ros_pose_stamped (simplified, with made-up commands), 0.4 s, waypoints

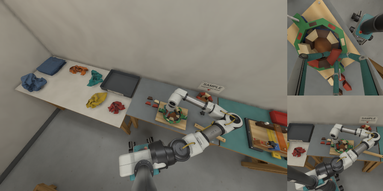R 339 -316 101, 0 -3 -100, 13 99 -3, 27, tips 0 -25 199, 12 12 197, -13 12 197. Base. Camera 52 -23 1044, 49 -9 -87, -19 -98 -1
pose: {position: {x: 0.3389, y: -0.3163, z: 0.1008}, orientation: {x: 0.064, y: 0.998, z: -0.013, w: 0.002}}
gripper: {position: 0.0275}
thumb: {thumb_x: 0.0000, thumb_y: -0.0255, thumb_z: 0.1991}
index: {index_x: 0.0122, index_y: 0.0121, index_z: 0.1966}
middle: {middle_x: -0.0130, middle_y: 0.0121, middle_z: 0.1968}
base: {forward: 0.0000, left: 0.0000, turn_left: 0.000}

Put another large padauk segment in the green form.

pose: {position: {x: 0.3404, y: -0.3133, z: 0.0780}, orientation: {x: 0.061, y: 0.998, z: -0.025, w: 0.003}}
gripper: {position: 0.0123}
thumb: {thumb_x: 0.0000, thumb_y: -0.0110, thumb_z: 0.1951}
index: {index_x: 0.0053, index_y: 0.0030, index_z: 0.1937}
middle: {middle_x: -0.0070, middle_y: 0.0041, middle_z: 0.1938}
base: {forward: -0.0001, left: -0.0001, turn_left: 0.000}
